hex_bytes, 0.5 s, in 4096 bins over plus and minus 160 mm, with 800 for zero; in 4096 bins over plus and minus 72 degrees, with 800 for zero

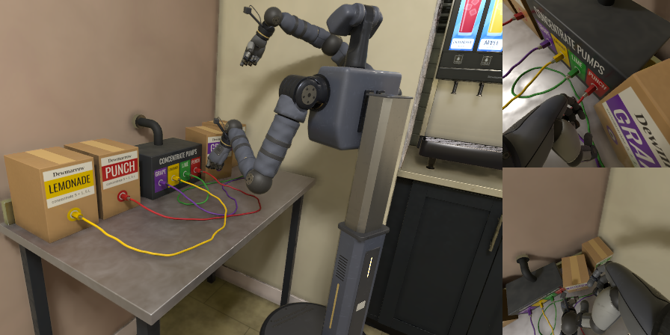R -42 -19 1362, -42 84 -35, -18 30 94, 16, tips 16 25 106, 17 68 108, 6 43 74, -10 40 66, -22 39 60. L -123 428 1357, 9 75 66, 70 -51 49, 16, tips 17 -25 106, 17 -68 107, 6 -43 74, -10 -40 66, -21 -39 60. Base. Camera 523, 2 30 95, 100 -8 0

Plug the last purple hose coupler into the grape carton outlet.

800800800800800800D75800800800800800800800800800800800800800800800717AB3931781770A22D4E800800800800800800800800800800800800800800800800800800
